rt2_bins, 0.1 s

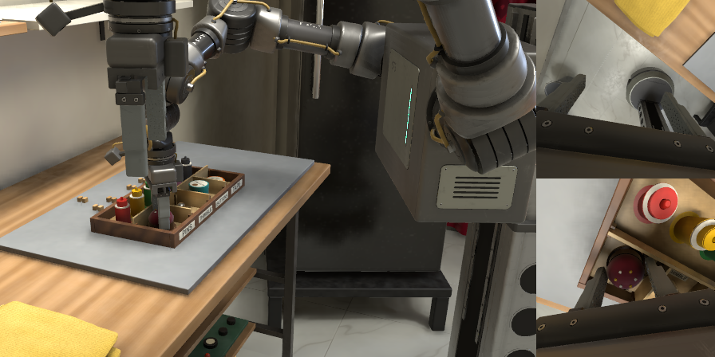R 572 -65 49, 0 0 -100, 35 -94 0, 55. L 499 406 352, 0 0 -100, 0 -100 0, 110. Camera 381 1012 549, -2 -93 -36, -100 1 2

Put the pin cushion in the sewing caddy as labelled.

0 128 127 138 128 128 128 126 128 128 128 128 128 128 0
